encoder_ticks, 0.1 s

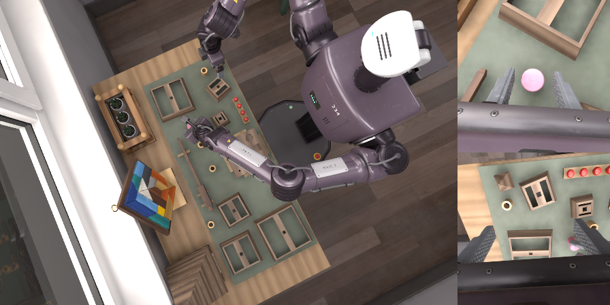R joints -5 128 10 124 -69 33 136, 376 -349 263, 0 0 -100, 0 100 0, 110. L joints 94 -9 -123 63 -25 10 107, 564 -216 76, 22 -53 -82, -92 -38 0, 52. Torso joints 686. Base. Camera 520 84 1191, -5 -11 -99, -90 44 0
1994,3506,2162,3464,1265,2418,3594,110,3113,1941,645,2760,1760,2160,3265,52,686,0,0,2048

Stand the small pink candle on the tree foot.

1992,3505,2162,3465,1266,2415,3595,110,3069,1937,655,2729,1757,2147,3229,52,688,0,0,2048
